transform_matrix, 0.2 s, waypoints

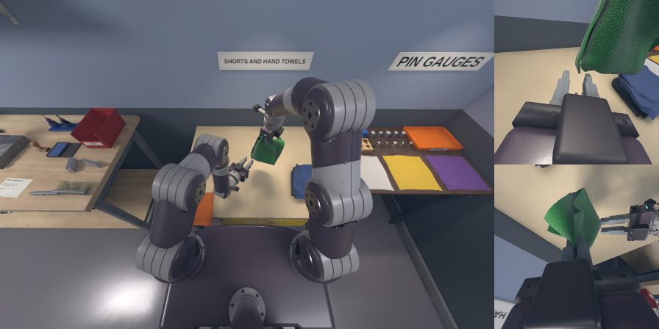R 518 -95 1142, 25 0 -97, -77 61 -20, 10. L 512 -5 980, 83 -51 -20, -52 -85 0, 28. Base. Head 0 56. Camera 14 0 1691, 56 0 -83, 0 -100 0
right matrix: -0.595 -0.765 0.247 0.518 -0.790 0.613 -0.002 -0.095 -0.150 -0.196 -0.969 1.142; gripper: 0.010
left matrix: 0.171 -0.524 0.834 0.512 -0.103 -0.852 -0.514 -0.005 0.980 0.002 -0.200 0.980; gripper: 0.028
base: 0.000 0.000 0.000
head: 0.002 0.979

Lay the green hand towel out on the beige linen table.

right matrix: -0.600 -0.761 0.247 0.519 -0.786 0.619 -0.002 -0.095 -0.151 -0.196 -0.969 1.142; gripper: 0.005
left matrix: 0.173 -0.523 0.834 0.530 -0.104 -0.852 -0.513 -0.017 0.979 0.002 -0.202 0.976; gripper: 0.022
